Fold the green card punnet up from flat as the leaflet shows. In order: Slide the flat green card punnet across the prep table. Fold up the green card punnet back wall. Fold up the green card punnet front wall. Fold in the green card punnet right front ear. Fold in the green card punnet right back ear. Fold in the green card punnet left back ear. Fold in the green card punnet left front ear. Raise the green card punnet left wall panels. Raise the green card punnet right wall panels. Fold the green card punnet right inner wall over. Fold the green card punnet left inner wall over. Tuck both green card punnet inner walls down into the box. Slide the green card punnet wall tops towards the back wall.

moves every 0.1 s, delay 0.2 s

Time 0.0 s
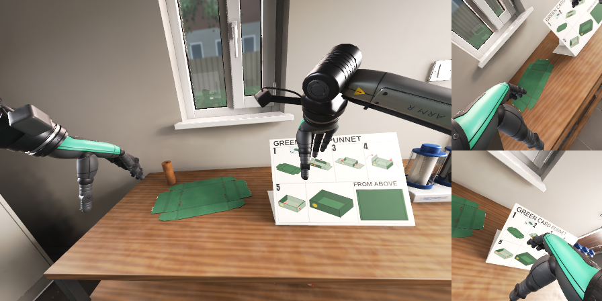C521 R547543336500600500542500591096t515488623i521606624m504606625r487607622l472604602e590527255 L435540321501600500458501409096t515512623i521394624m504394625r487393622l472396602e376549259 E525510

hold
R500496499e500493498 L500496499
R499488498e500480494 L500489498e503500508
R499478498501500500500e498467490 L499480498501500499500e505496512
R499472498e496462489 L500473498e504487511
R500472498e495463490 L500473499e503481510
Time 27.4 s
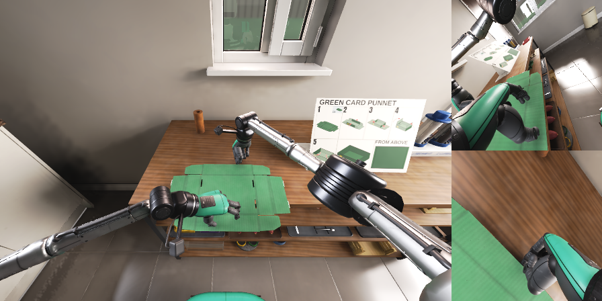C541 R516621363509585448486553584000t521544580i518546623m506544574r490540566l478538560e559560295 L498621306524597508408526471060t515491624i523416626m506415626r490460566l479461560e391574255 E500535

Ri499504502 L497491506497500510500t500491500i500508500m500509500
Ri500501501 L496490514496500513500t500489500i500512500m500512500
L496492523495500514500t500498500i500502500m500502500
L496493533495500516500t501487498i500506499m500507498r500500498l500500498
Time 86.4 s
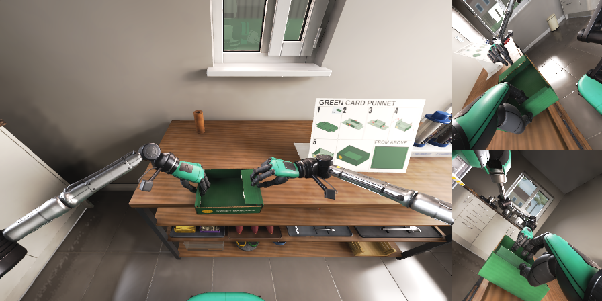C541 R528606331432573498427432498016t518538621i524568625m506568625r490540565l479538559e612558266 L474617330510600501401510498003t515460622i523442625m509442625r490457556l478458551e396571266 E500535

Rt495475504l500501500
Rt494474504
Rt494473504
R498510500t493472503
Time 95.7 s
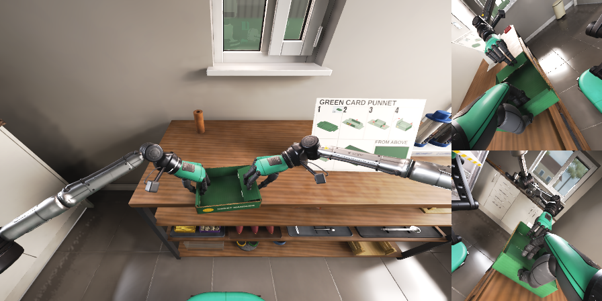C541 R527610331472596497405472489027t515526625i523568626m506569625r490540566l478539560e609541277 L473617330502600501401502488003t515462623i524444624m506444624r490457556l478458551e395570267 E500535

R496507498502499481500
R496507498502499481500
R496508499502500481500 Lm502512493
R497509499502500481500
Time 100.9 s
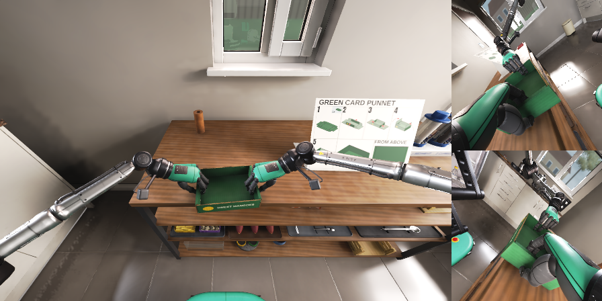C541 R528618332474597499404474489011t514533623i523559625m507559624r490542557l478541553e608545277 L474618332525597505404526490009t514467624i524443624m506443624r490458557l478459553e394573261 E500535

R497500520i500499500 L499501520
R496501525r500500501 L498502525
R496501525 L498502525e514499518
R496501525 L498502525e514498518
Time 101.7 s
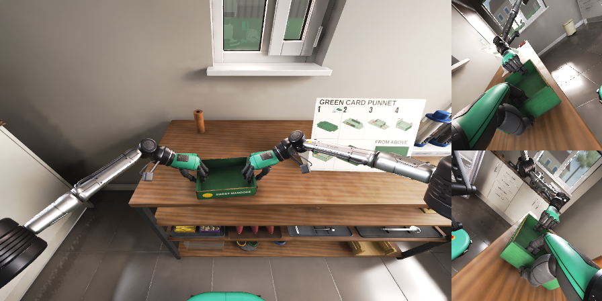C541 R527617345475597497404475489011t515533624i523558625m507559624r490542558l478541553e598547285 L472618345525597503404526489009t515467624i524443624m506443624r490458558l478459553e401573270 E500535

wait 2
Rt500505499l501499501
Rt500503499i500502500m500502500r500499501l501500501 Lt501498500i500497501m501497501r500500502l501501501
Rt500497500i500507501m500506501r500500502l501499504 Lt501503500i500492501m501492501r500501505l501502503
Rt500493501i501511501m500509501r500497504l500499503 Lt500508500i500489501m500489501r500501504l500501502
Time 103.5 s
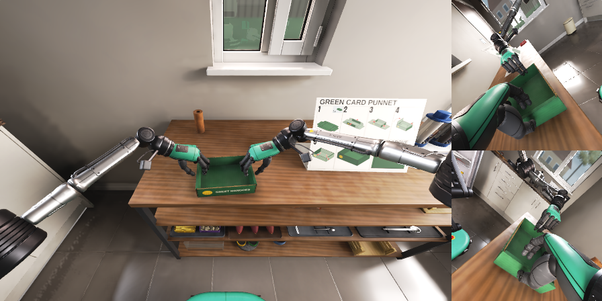C542 R527606346479598498403478490032t515523625i524570626m507570625r490541567l479540559e601539284 L472607346521598503403522488032t515477624i524429625m506430625r490460568l478461559e398568271 E500535

R530466477500516500500t500499500 L476467472500484500500r500500499
R532465475500518500500 L474467469500482500500e461468460
R531467476500518500500 L475468470499483500500
R520479485499511500500 L484479480499489500500
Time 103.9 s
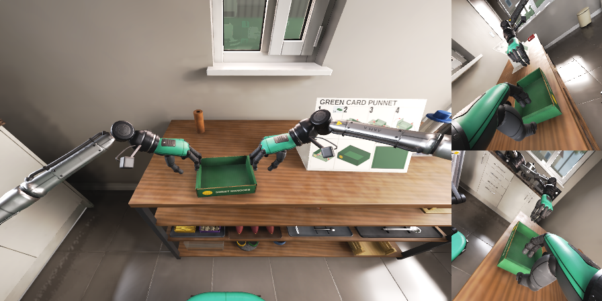C542 R536594340480598502402480506040t515519625i524574626m507574625r490540566l479539559e613533272 L464595338520598506406521472040t515481624i524426625m506425625r490460567l478461559e387563261 E500535

R508492495499504500500 L494493492
hold
hold
R499500500
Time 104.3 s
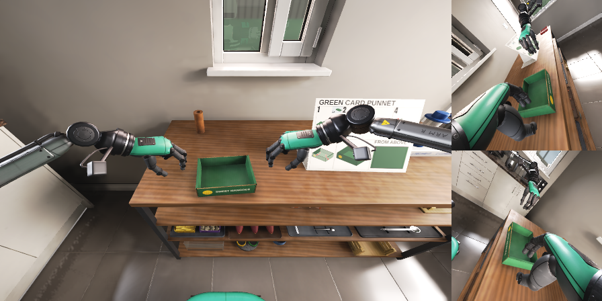C541 R544584333480598505405479523040t515519625i524574626m507574625r490540566l479539559e621530259 L458585330518598510412521456040t515481624i524426625m506425625r490460567l478461559e378552250 E500535

hold
L500499498
L501498498
hold
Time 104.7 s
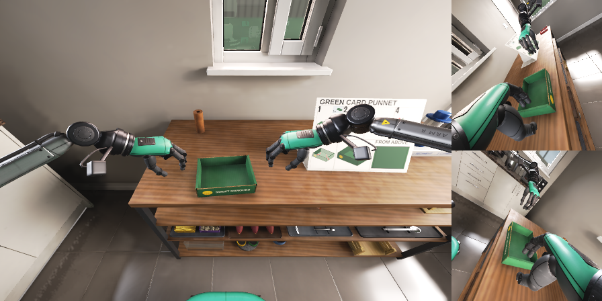C541 R544584333480598505405480523040t515519625i524574626m507574625r490540566l479539559e621529259 L458585330518598509412520457040t515481624i524426625m506425625r490460567l478461559e378552250 E500535

L500499499
hold
hold
hold
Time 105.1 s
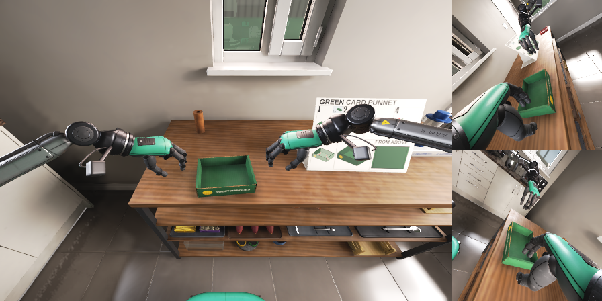C542 R544584333480598505405480523040t515519625i524574626m507574625r490540566l479539559e621529259 L458585329518598509412520457040t515481624i524426625m506425625r490460567l478461559e378551250 E500535

hold
hold
hold
hold
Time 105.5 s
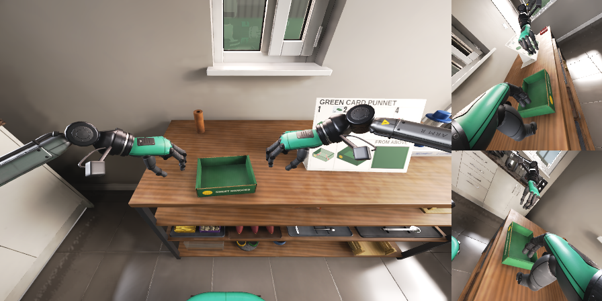C542 R544584333480598505405480523040t515519625i524574626m507574625r490540566l479539559e621529259 L458585329518598509412520457040t515481624i524426625m506425625r490460567l478461559e378551250 E500535

hold
hold
hold
hold
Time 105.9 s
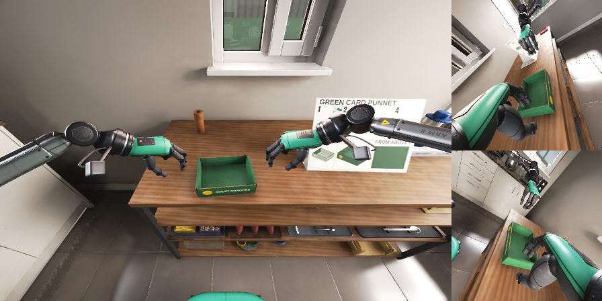C542 R544584333480598505405480523040t515519625i524574626m507574625r490540566l479539559e621529259 L458585329518598509412520457040t515481624i524426625m506425625r490460567l478461559e378551250 E500535

done
